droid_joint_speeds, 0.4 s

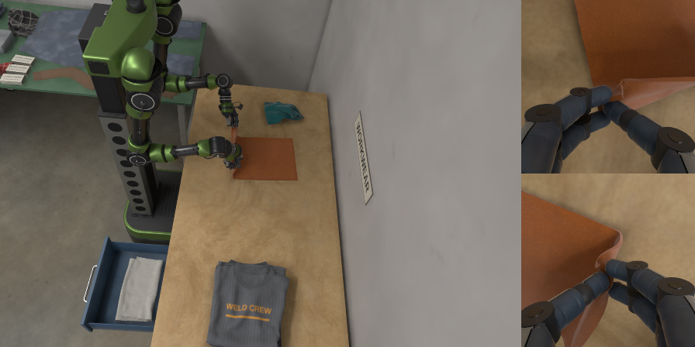R joints -3 -17 125 25 -67 153, 416 -143 908, 6 14 -99, -86 -49 -12, 0, tips 0 -8 145, 12 6 147, -12 7 147. L joints -3 -18 124 47 -92 78, 400 108 909, 35 -14 -92, -24 -97 6, 0, tips 0 4 145, 12 -5 147, -12 -4 146. Torso joints 683. Base. Camera 425 -1239 2432, 7 57 -82, 99 3 10

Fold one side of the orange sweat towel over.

[0.05, 0.43, -0.33, 0.08, -0.34, 0.06, 1.00, 0.000, 0.000, 0.000, 0.000, 0.000, 0.000, 0.000, 0.000, 0.000, 0.10, 0.33, -0.27, 0.16, -0.20, 0.19, 1.00, 0.000, 0.000, 0.000, 0.000, 0.000, 0.000, 0.000, 0.000, 0.000, 0.000, 0.000, 0.000, 0.000]
